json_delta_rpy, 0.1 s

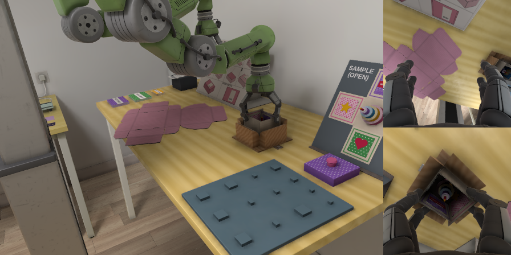R 581 -35 86, 0 0 -100, -64 76 0, 84, tips 19 -55 147, 18 45 147, -18 48 147, -18 -42 147. L 575 273 249, 0 0 -100, 31 -95 0, 126, tips 18 74 147, 18 -74 147, -18 -74 147, -18 74 147. Base. Camera -50 -779 476, 40 83 -39, 87 -48 -10

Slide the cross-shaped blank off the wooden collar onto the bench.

{"right": {"position": {"x": 0.1, "y": -0.2, "z": 0.6}, "grip": 0.55, "index": {"index_x": 0.0, "index_y": 1.2, "index_z": 0.0}, "middle": {"middle_x": 0.0, "middle_y": 1.1, "middle_z": 0.0}}}
